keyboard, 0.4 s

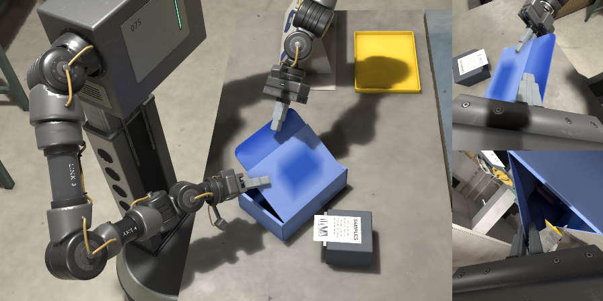R -24 1120 881, 89 27 36, -41 82 40, 7. L 18 1043 998, -34 69 -64, -73 25 64, 0. Base. Camera 1259, -8 75 66, 99 11 0

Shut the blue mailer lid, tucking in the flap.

R> x7 L> a50 f23 s16
